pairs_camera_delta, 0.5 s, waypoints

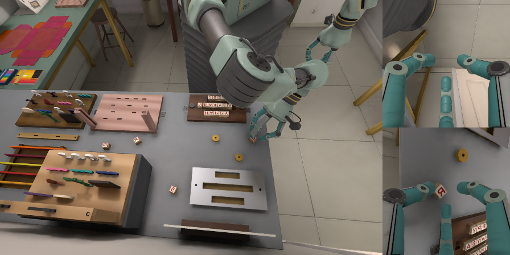R 235 21 646, -44 72 54, -85 -52 1, 38, tips 0 -27 147, 23 13 147, -23 14 147. L 505 -263 717, 7 49 87, 90 -40 15, 39, tips 0 27 147, 24 -13 147, -23 -14 147. Base. Camera 640, -7 -49 -87

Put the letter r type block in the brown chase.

R: position x=-7 y=+16 z=+17 rotation rx=+0.0 ry=-0.9 rz=-1.3 grip=-8 thumb thumb_x=+0 thumb_y=+4 thumb_z=+0 index index_x=-4 index_y=-3 index_z=+0 middle middle_x=+5 middle_y=-3 middle_z=+0 | L: position x=+0 y=+0 z=+0 grip=-1 thumb thumb_x=+0 thumb_y=+0 thumb_z=+0 index index_x=+0 index_y=+0 index_z=+0 middle middle_x=+0 middle_y=+0 middle_z=+0 | base forward=+0 left=+0 turn_left=+0.0
